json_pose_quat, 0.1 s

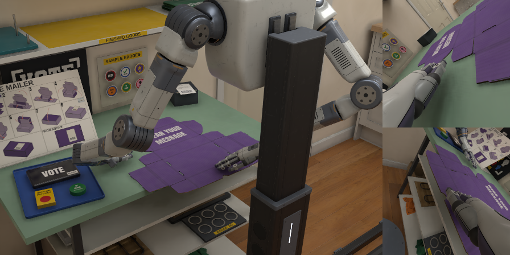R 128 -73 806, 7 8 -99, 70 71 10, 29, tips 55 104 74, 26 143 98, 5 153 102, -17 142 102, -40 121 88. L 450 286 791, 12 -25 -96, -44 86 -28, 29, tips 55 -104 74, 27 -143 97, 5 -153 102, -18 -145 97, -40 -121 88. Base. Camera -900 934 1766, 71 -53 -47, -59 -80 0
{"right": {"position": [0.128, -0.073, 0.806], "rotation": [0.018, 0.377, 0.925, 0.048], "gripper": 0.029, "thumb": [0.055, 0.104, 0.074], "index": [0.026, 0.143, 0.098], "middle": [0.005, 0.153, 0.102], "ring": [-0.017, 0.142, 0.102], "little": [-0.040, 0.121, 0.088]}, "left": {"position": [0.450, 0.286, 0.791], "rotation": [0.030, -0.231, 0.963, -0.139], "gripper": 0.029, "thumb": [0.055, -0.104, 0.074], "index": [0.027, -0.143, 0.097], "middle": [0.005, -0.153, 0.102], "ring": [-0.018, -0.145, 0.097], "little": [-0.040, -0.121, 0.088]}, "base": [0.000, 0.000, 0.000]}

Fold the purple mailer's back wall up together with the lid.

{"right": {"position": [0.128, -0.072, 0.795], "rotation": [0.017, 0.376, 0.925, 0.048], "thumb": [0.056, 0.104, 0.074], "index": [0.027, 0.145, 0.096], "ring": [-0.018, 0.145, 0.097], "little": [-0.040, 0.123, 0.085]}, "left": {"position": [0.454, 0.290, 0.786], "rotation": [0.030, -0.231, 0.963, -0.135], "middle": [0.004, -0.153, 0.103], "ring": [-0.018, -0.144, 0.098], "little": [-0.040, -0.123, 0.085]}}
